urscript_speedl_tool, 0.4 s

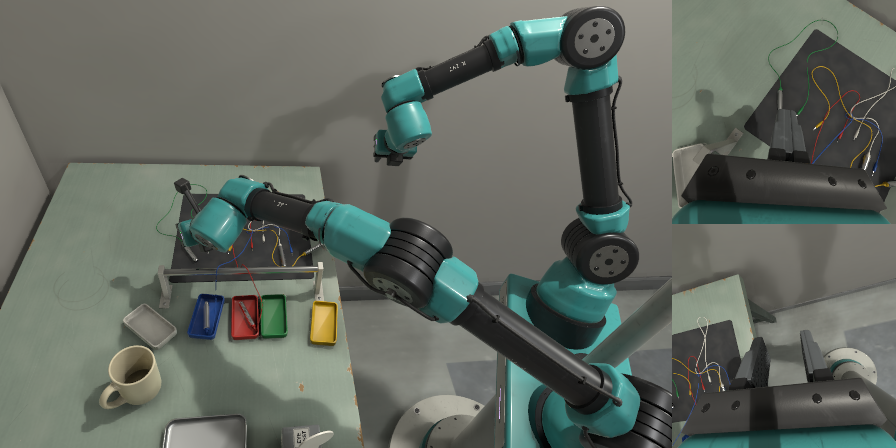R 213 659 917, -4 82 57, 100 1 5, 40. L -233 760 693, -43 70 57, 83 6 55, 0. Camera 896, 9 71 70, 99 -12 0

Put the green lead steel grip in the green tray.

speedl(in_tool([0.000, 0.000, 0.000, 0.00, 0.00, 0.00]), a=5) # right
rq_move(147) # right
speedl(in_tool([0.001, -0.005, 0.055, 0.04, -0.02, -0.06]), a=5) # left
rq_move(146) # left
